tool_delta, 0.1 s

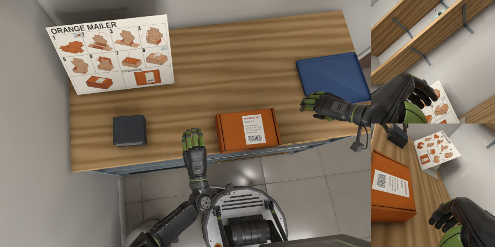R 454 858 258, -11 97 21, -87 -20 45, 40, tips 15 19 124, 21 74 125, 4 75 125, -12 75 122, -27 77 109. L 47 875 171, -10 50 86, 6 87 -50, 40, tips 15 -19 124, 21 -74 125, 4 -74 125, -13 -75 121, -27 -77 109. Base. Camera 1026, 1 97 24, 100 -1 0

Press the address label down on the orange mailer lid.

R500500500500500500501t500500500i500500500m500500500r500500500l500500500 L500500500500500500499t500500500i500500500m500501500r500501500l500501500 B500500500
